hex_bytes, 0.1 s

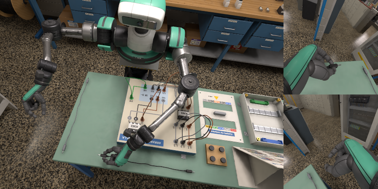R -417 707 334, 30 71 -64, -91 1 -41, 10, tips 15 29 124, 16 65 125, 7 44 74, -10 41 66, -21 39 59. L -110 803 179, -82 54 17, 10 -16 98, 0, tips 15 -37 123, 16 -59 125, 7 -44 64, -10 -41 57, -22 -41 51. Base. Camera 875, 6 83 55, 100 -7 0

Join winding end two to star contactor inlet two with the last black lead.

800800800800800800E478008008008008008008008008008008008008008008009208368068258917B5FF38017F07FB80680E7FC8008008008017F27FD800800800800800800
